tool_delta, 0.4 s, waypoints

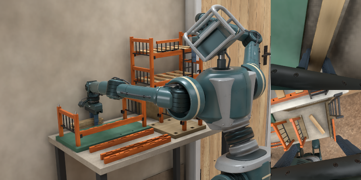R 345 285 1878, 0 100 -1, 79 0 61, 110. L -243 610 1817, -2 100 2, -61 -3 80, 30. Base. Camera 1406, -1 23 97, 100 4 0

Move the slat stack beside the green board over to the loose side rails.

R500500500 L500481458500500500489 B500500500
